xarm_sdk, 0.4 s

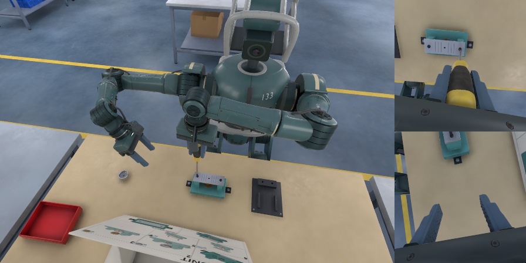R 325 -321 148, 0 51 -86, 100 1 0, 60. L 328 -143 213, -1 0 -100, -14 -99 0, 29. Base. Camera 758 -59 790, -66 -13 -74, -18 98 -1
right.set_servo_cartesian([324.8, -321.4, 148.2, 179.7, -30.5, 90.4])
right.set_gripper_position(464)
left.set_servo_cartesian([328.3, -143.1, 212.9, 179.8, 0.5, -8.2])
left.set_gripper_position(222)
base.move(0.0, 0.0, 0.0)

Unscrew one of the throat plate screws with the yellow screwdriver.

right.set_servo_cartesian([324.9, -321.6, 148.3, 179.7, -30.5, 90.4])
left.set_servo_cartesian([329.0, -141.7, 210.8, 179.8, 0.5, -43.8])
left.set_gripper_position(0)
